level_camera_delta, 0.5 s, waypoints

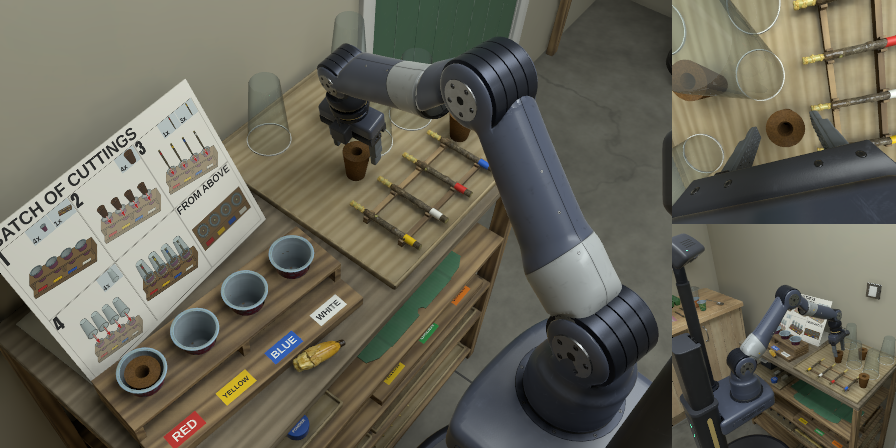R 47 1062 999, 12 98 17, 82 0 -58, 73. Base. Camera 1139, 1 79 61, 100 -1 0

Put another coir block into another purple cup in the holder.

R500500500500500500473 B500500500
